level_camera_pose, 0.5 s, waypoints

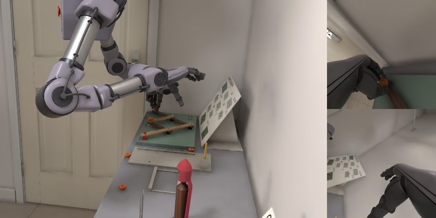R 112 344 1278, 65 71 27, 44 -64 63, 96, tips 15 -12 123, 26 105 124, 5 106 125, -16 106 122, -40 102 103. L -6 633 1955, -1 100 0, 48 0 -88, 21, tips 15 -29 125, 22 -65 126, 5 -65 126, -11 -40 66, -27 -38 59. Base. Camera 690, 2 31 95, 100 -6 0
R528586570565571527544436563096t500500500i500500500m500500500r500500500l500500500 L499658739499600500548500412021t500500500i500500500m500500500r500500500l500500500 B500500500

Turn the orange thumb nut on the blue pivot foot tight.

R528586570566571526545436562096 L499658739499600500528500404002t505458478i498524490m500523488r500500495l500500495
